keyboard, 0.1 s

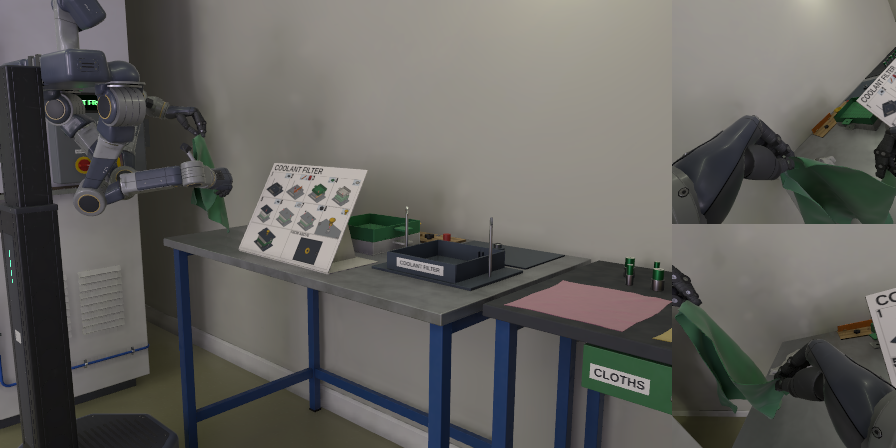R -403 220 2025, -35 48 80, 82 -25 51, 0, tips 15 44 125, 22 55 127, 6 52 126, -12 47 122, -28 49 109. L -465 56 2145, 52 85 6, -82 52 -23, 0, tips 15 -40 126, 22 -51 126, 3 -48 125, -12 -47 122, -27 -49 109. Base. Camera 1270, 0 17 99, 100 1 0

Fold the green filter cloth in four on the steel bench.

R> d5 r7 s6 k2 l3 L> a1 f2
